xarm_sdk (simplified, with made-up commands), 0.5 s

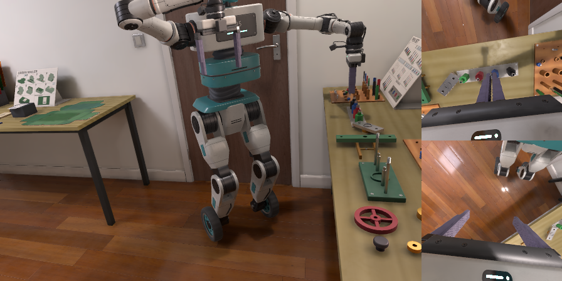R 388 -209 1076, 0 0 -100, 0 100 0, 128. L 404 414 857, 0 0 -100, -74 67 0, 5. Base. Camera 1389 -688 1264, -86 34 -39, 42 90 -13
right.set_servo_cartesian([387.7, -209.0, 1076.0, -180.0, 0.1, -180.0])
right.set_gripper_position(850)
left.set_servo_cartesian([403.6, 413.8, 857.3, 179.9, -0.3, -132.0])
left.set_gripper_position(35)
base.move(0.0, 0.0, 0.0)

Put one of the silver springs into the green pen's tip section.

right.set_servo_cartesian([387.8, -209.1, 1076.0, -180.0, 0.0, -180.0])
left.set_servo_cartesian([500.9, 359.5, 849.4, 180.1, 0.0, -132.0])
left.set_gripper_position(0)
base.move(-0.2, -0.1, 0.0)
